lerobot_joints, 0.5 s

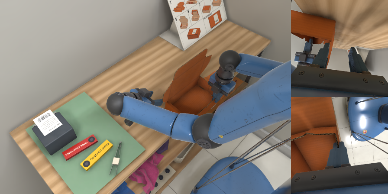R joints -31 -8 106 0 -97 -56, 341 -59 52, 0 0 -100, -100 5 0, 2. L joints 16 17 68 52 -102 -105, 510 156 104, -4 -82 -58, 100 -5 0, 50. Torso joints 789. Base. Camera 94 630 890, 44 -45 -78, -72 -69 -1
{"right_j1.pos": -30.9, "right_j2.pos": -8.4, "right_j3.pos": 106.1, "right_j4.pos": 0.0, "right_j5.pos": -97.4, "right_j6.pos": -56.0, "right_grip.pos": 3, "left_j1.pos": 15.5, "left_j2.pos": 17.2, "left_j3.pos": 67.6, "left_j4.pos": 52.3, "left_j5.pos": -101.8, "left_j6.pos": -105.1, "left_grip.pos": 53, "t1.pos": 789.5, "forward.pos": 0.0, "left.pos": 0.0, "turn_left.pos": 0.0}

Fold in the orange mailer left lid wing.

{"right_j1.pos": -30.8, "right_j2.pos": -8.1, "right_j3.pos": 105.6, "right_j4.pos": 0.0, "right_j5.pos": -97.7, "right_j6.pos": -55.9, "right_grip.pos": 0, "left_j1.pos": 11.2, "left_j2.pos": 10.7, "left_j3.pos": 80.4, "left_j4.pos": 54.2, "left_j5.pos": -102.3, "left_j6.pos": -97.3, "left_grip.pos": 53, "t1.pos": 789.5, "forward.pos": 0.0, "left.pos": -0.1, "turn_left.pos": 0.0}
